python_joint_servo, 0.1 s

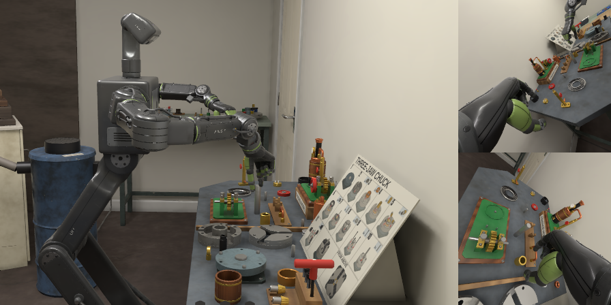R joints 79 73 -82 113 96 -54 -28, 443 -257 133, 9 -6 -99, 47 88 -1, 30, tips 15 15 124, 15 78 125, 6 43 75, -10 40 66, -22 39 60. L joints 96 106 -98 121 133 -42 -54, 365 333 206, 27 -31 -91, -61 68 -41, 35, tips 15 -13 125, 15 -81 126, 6 -43 74, -10 -40 66, -21 -39 60. Torso joints 449. Base. Camera 305 -1729 546, 3 98 -21, 100 -3 3
right.servo_j([1.372, 1.270, -1.426, 1.966, 1.680, -0.935, -0.487])
right.gripper.move(0.030)
right.move_thumb(0.015, 0.015, 0.124)
right.move_index(0.015, 0.078, 0.125)
right.move_middle(0.006, 0.043, 0.075)
right.move_ring(-0.010, 0.040, 0.066)
right.move_little(-0.022, 0.039, 0.060)
left.servo_j([1.673, 1.856, -1.706, 2.114, 2.324, -0.734, -0.950])
left.gripper.move(0.035)
left.move_thumb(0.015, -0.013, 0.125)
left.move_index(0.015, -0.081, 0.126)
left.move_middle(0.006, -0.043, 0.074)
left.move_ring(-0.010, -0.040, 0.066)
left.move_little(-0.021, -0.039, 0.060)
torso.move(0.449)
base.move(0.000, 0.000, 0.000)

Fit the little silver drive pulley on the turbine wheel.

right.servo_j([1.347, 1.231, -1.454, 1.927, 1.409, -0.860, -0.143])
right.gripper.move(0.026)
right.move_thumb(0.015, 0.016, 0.124)
right.move_index(0.015, 0.076, 0.125)
right.move_middle(0.006, 0.043, 0.074)
right.move_ring(-0.011, 0.040, 0.066)
right.move_little(-0.021, 0.039, 0.060)
left.gripper.move(0.034)
